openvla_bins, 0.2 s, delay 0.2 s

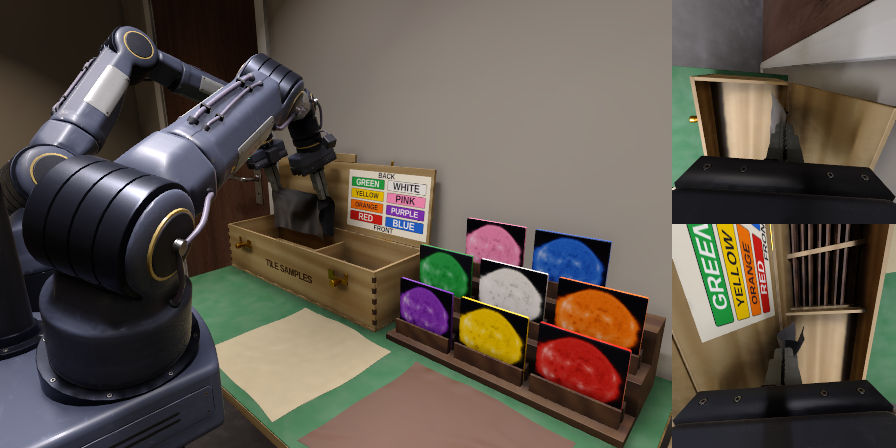R -33 -76 1033, 24 87 44, -68 47 -55, 2. L -171 -109 1174, 24 87 43, 69 -47 55, 2. Base. Camera 412, -3 -97 -25

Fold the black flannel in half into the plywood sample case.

129 131 129 128 130 128 11 129 131 129 128 128 128 11 128 128 128
